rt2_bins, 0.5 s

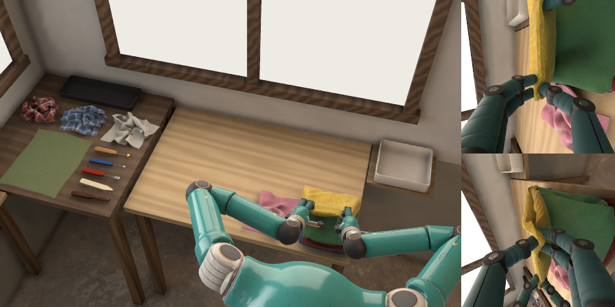R 483 -44 901, 80 21 -55, -56 -3 -83, 0, tips 0 -7 143, 12 10 145, -12 8 145. L 478 75 902, 82 -13 -55, -56 -2 -83, 1, tips 0 9 143, 12 -9 146, -12 -10 146. Base. Camera -608 -26 2407, 63 21 -75, 30 -95 -2

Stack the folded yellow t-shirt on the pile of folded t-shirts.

0 105 126 107 129 119 129 255 128 128 128 128 128 128 128 128 128 106 127 107 129 119 128 255 128 128 128 128 128 128 128 128 128 128 128 128
